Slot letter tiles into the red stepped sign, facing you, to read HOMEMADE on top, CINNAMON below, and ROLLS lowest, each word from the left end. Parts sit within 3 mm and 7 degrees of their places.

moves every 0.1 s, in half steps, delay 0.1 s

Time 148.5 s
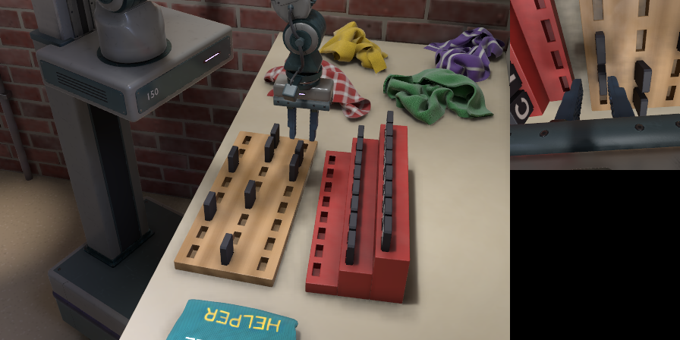C537 R518677515500600499404501527030e482540527

R497522507
hold
hold
R502510501
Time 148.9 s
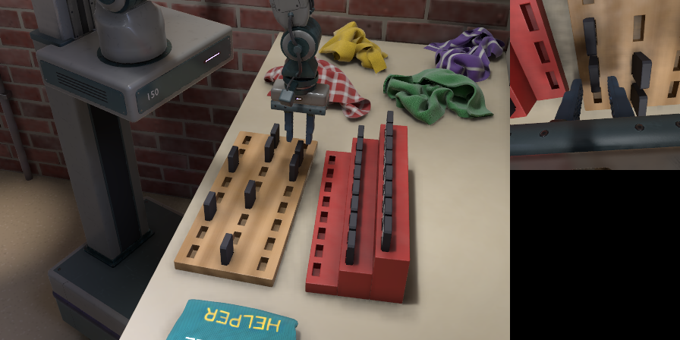C537 R517682518500600500404500527030e485542528

R503522499
R502536501
R500540500
R500538500
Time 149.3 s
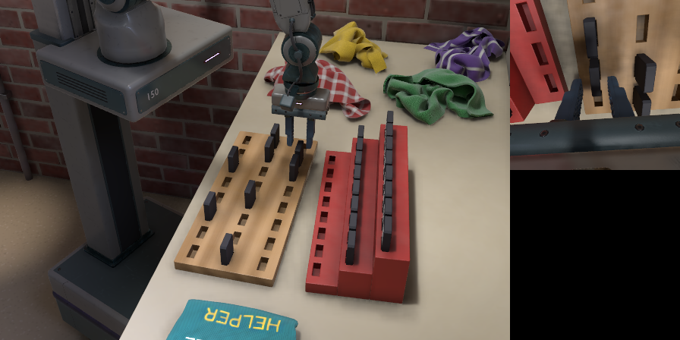C537 R518686518500600500404500527030e488545527

R500530500
R500516500
hold
hold
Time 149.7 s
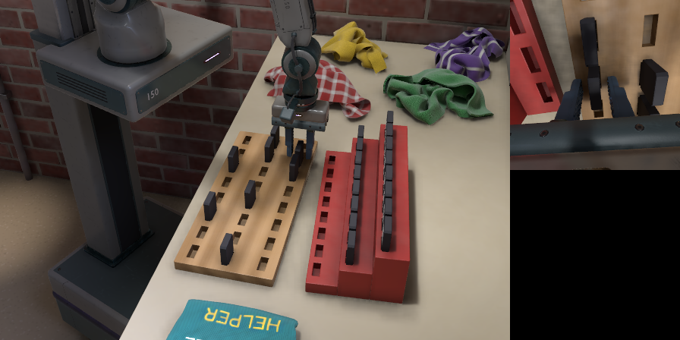C537 R518692518500600500404500527030e492550526

R500500500498500499470
hold
R500500500
hold
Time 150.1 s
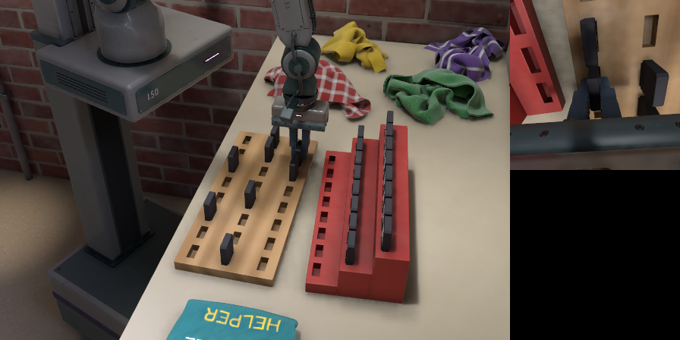C537 R518692518500600500404500527011e492550527

R500498500
R500486500
R500470500
R503446499500498500500e467460513
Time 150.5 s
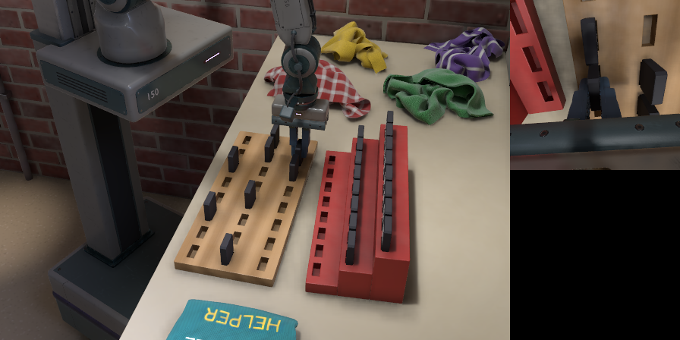C537 R518691518500600499404501527011e492549527

R511430500502496501500e458452518
R539432498502494501500e469466514
R567452494500492500500
R581488491499490502500
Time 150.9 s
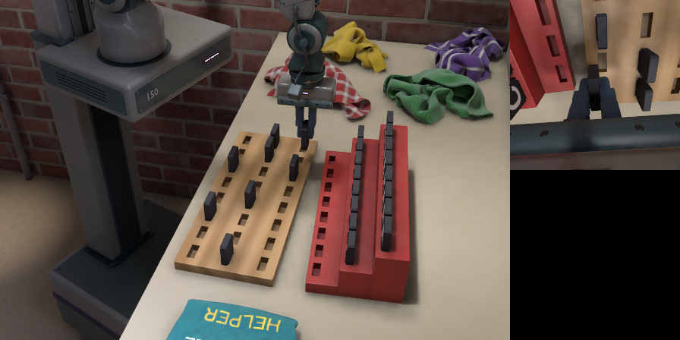C537 R523678518500600500403500524011e485541530

R575520495500492500500
R548534498500496500500
R522532498
R504520500
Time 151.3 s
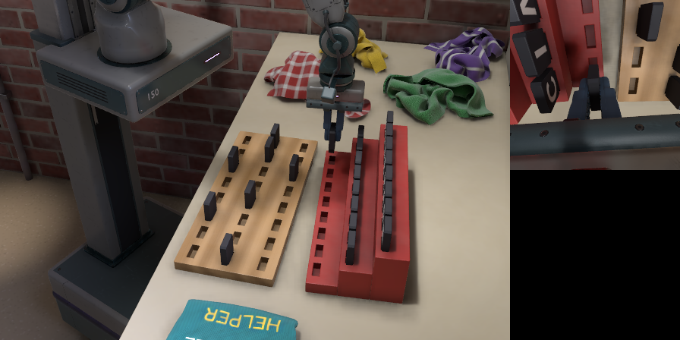C537 R535681517499600500402499520011e491547529

hold
R500500500500498500500
hold
hold
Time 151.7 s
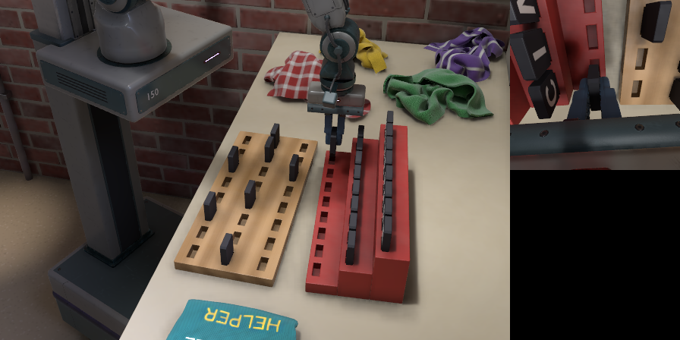C537 R536683517500600500402500519011e492549529

R498502499
R498506499
R499510497
R501512498
R501510498
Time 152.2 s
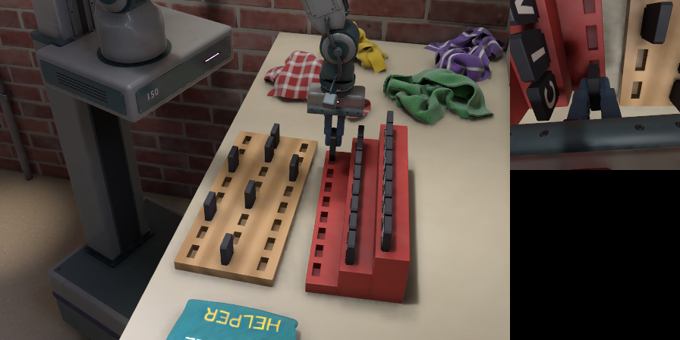C537 R535684517500600500402500519011e493549528

R500510500
R498510499
R498512499
R500510500
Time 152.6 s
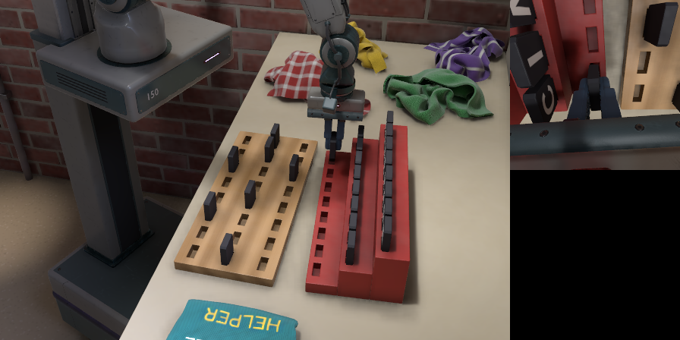C537 R535686517500600500402500519011e494551528

R500510500
R500510500
R500512500
R500512500
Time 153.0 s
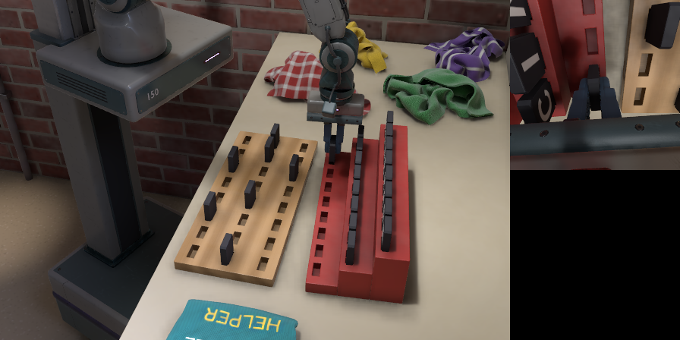C537 R535688517500600500402500519011e495552527

R500512500
R500508500
hold
hold
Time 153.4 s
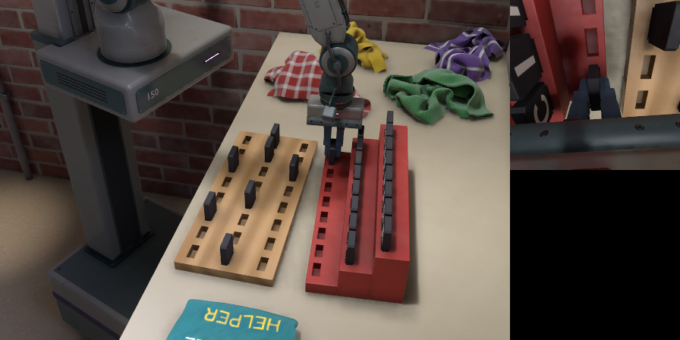C537 R535691517500600500402500519011e496554527

hold
R500500500500500500519
hold
hold
hold
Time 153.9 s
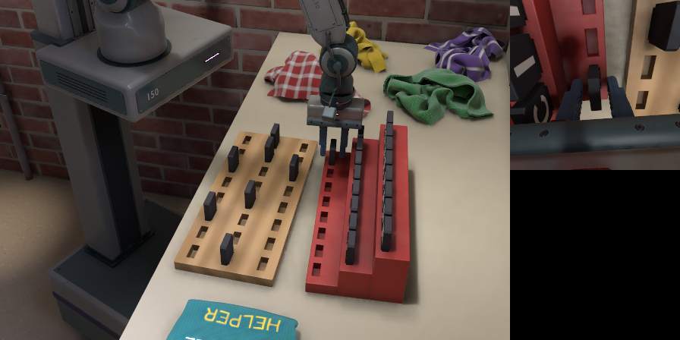C537 R535691517500600500402500519030e496554527

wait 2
R500484500
R497466501
R489440506500502500500
R475426514500504500500
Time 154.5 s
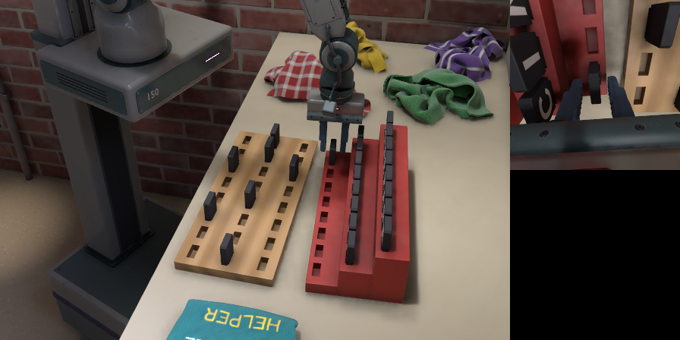C537 R535686517500600500402500519030e495552527

R450432530500506500500
R424452545500506500500
R408482558500506500500
R406502560500506500500
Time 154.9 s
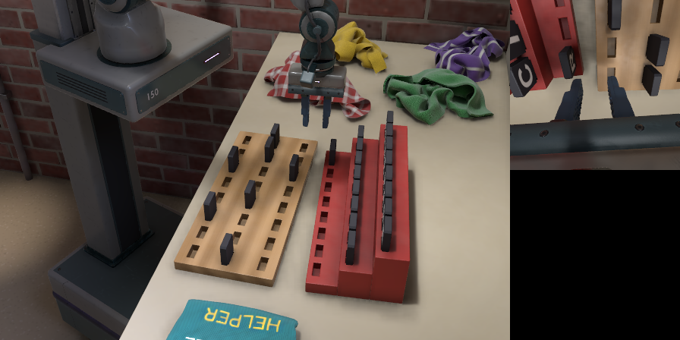C537 R521674525501600499403501523030e483537535

R412520555502506501500
R423528549
R447534531501504503500
R474532516
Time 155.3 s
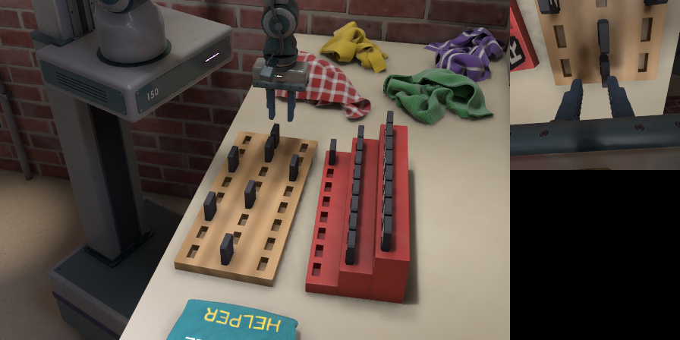C537 R507678534501600500403500526030e482535539

R492522503
R497508501500500500500
R500500500
hold
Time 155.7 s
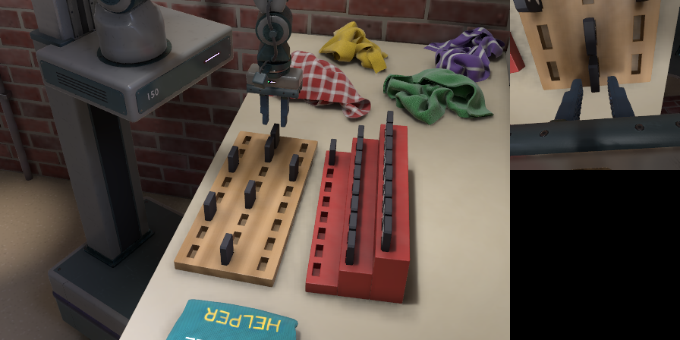C537 R505682535500600500404500527030e486538540

hold
hold
R500510500
R500522500
